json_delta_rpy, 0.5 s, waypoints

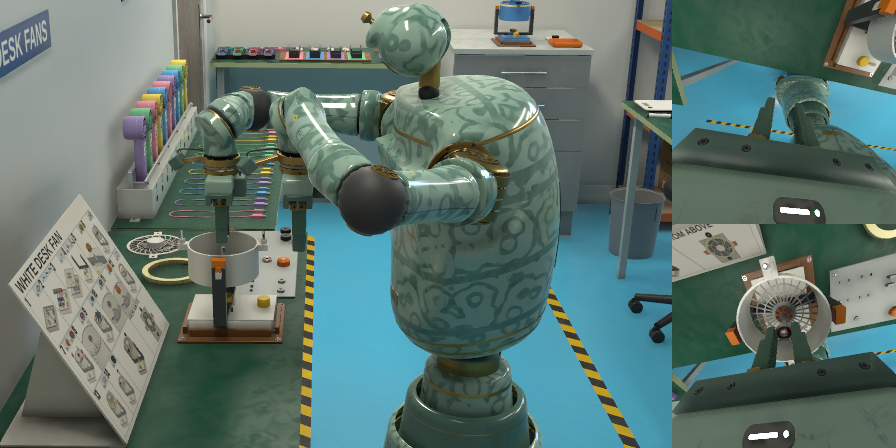R 480 -37 179, 1 -1 -100, -17 -98 0, 21. L 367 184 242, -1 -1 -100, -18 -98 1, 26. Base. Camera 577 1683 807, -17 -93 -33, -98 17 1

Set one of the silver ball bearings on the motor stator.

{"right": {"position": {"x": 0.2, "y": -1.2, "z": -14.0}, "rotation": {"roll": 0.5, "pitch": 0.0, "yaw": 0.0}, "grip": 0.00}, "left": {"position": {"x": 0.0, "y": -0.1, "z": 0.1}}}
